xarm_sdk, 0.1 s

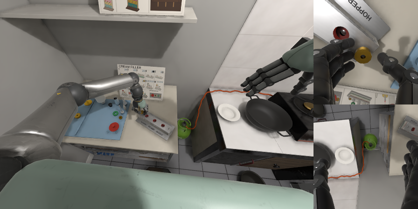R 409 -343 1360, 0 0 -100, 0 100 0, 126, tips 0 -75 145, 23 74 147, 0 74 147, -23 74 147. L 564 177 909, -1 0 -100, -16 99 1, 39, tips 0 29 145, 23 -27 147, 0 -27 146, -23 -26 146. Base. Camera 129 7 1604, 60 6 -80, 10 -99 0
right.set_servo_cartesian([409.4, -343.5, 1360.3, 180.0, -0.1, 180.0])
right.set_gripper_position(850)
right.move_thumb(0.0, -75.3, 145.1)
right.move_index(23.0, 73.7, 146.7)
right.move_middle(0.0, 73.7, 146.7)
right.move_ring(-23.0, 73.7, 146.7)
left.set_servo_cartesian([564.1, 176.9, 908.7, 179.7, -0.3, -170.7])
left.set_gripper_position(263)
left.move_thumb(0.0, 29.3, 144.5)
left.move_index(23.0, -26.6, 146.5)
left.move_middle(0.0, -27.4, 146.5)
left.move_ring(-23.0, -26.4, 146.0)
base.move(0.0, 0.0, 0.0)

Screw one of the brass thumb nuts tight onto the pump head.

right.set_servo_cartesian([409.2, -343.7, 1360.2, 180.0, -0.1, 180.0])
right.move_index(23.0, 73.6, 146.8)
right.move_middle(0.0, 73.6, 146.8)
right.move_ring(-23.0, 73.6, 146.8)
left.set_servo_cartesian([564.4, 175.3, 908.8, 179.8, 0.1, -142.7])
left.set_gripper_position(266)
left.move_thumb(0.0, 29.9, 144.7)
left.move_index(23.0, -26.5, 146.1)
left.move_middle(0.0, -27.3, 146.5)
left.move_ring(-23.0, -26.2, 146.1)
